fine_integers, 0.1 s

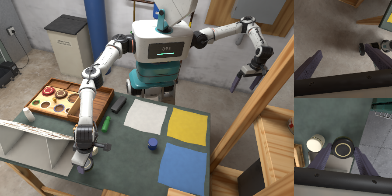R 595 -477 73, -7 -15 -99, 90 -45 0, 67. L 341 452 152, 0 0 -100, 0 -100 0, 128. Base. Camera 996 -343 898, -66 20 -73, 22 97 7
59534,-47654,7349,25860,16015,-2215,6700,34069,45208,15176,-31412,-29,-10,12800,0,0,0

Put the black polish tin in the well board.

58686,-46450,10649,25909,15997,-2228,6249,34059,45212,15171,-31414,-28,-12,12800,-1,3,-2
